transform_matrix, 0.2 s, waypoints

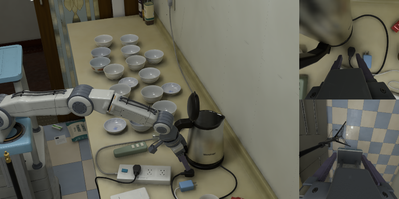R 607 51 178, 0 0 -100, 0 -100 0, 80. L 494 828 64, -6 34 -94, 99 17 0, 44. Camera 1640 454 1199, -80 17 -57, 24 97 -4
right matrix: 1.000 0.000 0.000 0.607 0.000 -1.000 0.000 0.051 0.000 0.000 -1.000 0.178; gripper: 0.080
left matrix: -0.162 0.985 -0.058 0.494 0.925 0.172 0.338 0.828 0.343 0.001 -0.939 0.064; gripper: 0.044

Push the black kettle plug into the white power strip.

left matrix: 0.051 0.999 0.019 0.499 0.934 -0.054 0.354 0.846 0.354 0.000 -0.935 0.066
